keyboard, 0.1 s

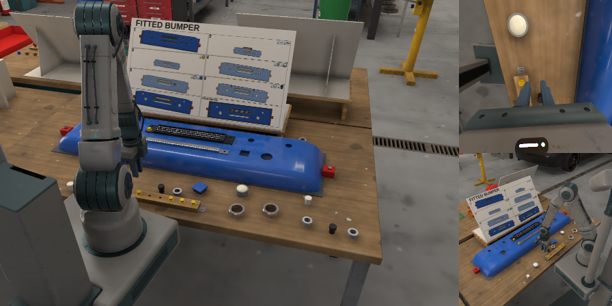R -319 809 1044, 0 100 1, 26 -1 97, 20. Base. Camera 890, 0 57 82, 100 0 0

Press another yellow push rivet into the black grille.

> d1 f3 s12
